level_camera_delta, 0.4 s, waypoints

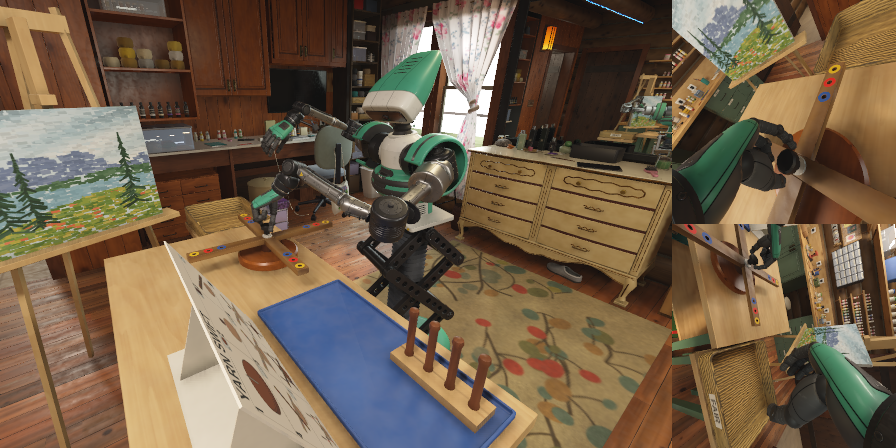R -266 257 1406, -47 87 18, -38 -1 -93, 53, tips 15 13 124, 21 80 126, 4 81 125, -12 81 122, -27 83 109. L -225 419 975, -1 100 -2, 100 0 -8, 13, tips -5 -27 124, 34 -67 125, 7 -45 69, -10 -41 62, -22 -41 56. Base. Camera 536, 0 39 92, 100 -1 0

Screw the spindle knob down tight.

R500500500500500500501t500500499m500500500r500500500l500499500 L500500500500500500508t520503500i481497500m500500499r500500500l500500500 B500500500
